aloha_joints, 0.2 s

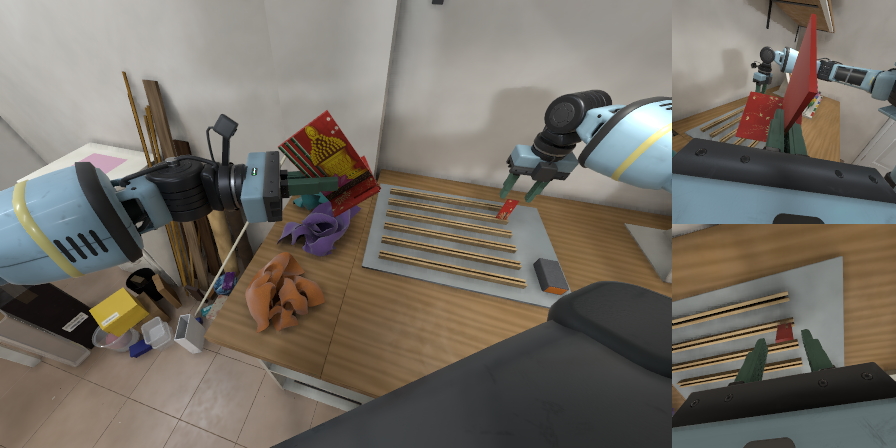R joints 94 75 -64 73 82 -90 32, 484 -618 105, 3 -3 -100, -57 -82 0, 48. L joints 114 22 -96 91 4 34 -98, 481 -124 278, -20 -98 -4, -98 20 0, 3. Torso joints 407. Base. Camera 188 -27 513, 64 -23 -73, -34 -94 0
[1.996, 0.393, -1.674, 1.580, 0.067, 0.585, -1.719, 0.03, 1.634, 1.310, -1.121, 1.282, 1.433, -1.565, 0.558, 0.44, 0.407, 0.000, 0.000, 0.000]

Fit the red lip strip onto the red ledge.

[1.995, 0.393, -1.674, 1.580, 0.068, 0.585, -1.719, 0.00, 1.593, 1.309, -1.128, 1.278, 1.436, -1.518, 0.557, 0.44, 0.407, 0.000, 0.000, 0.000]
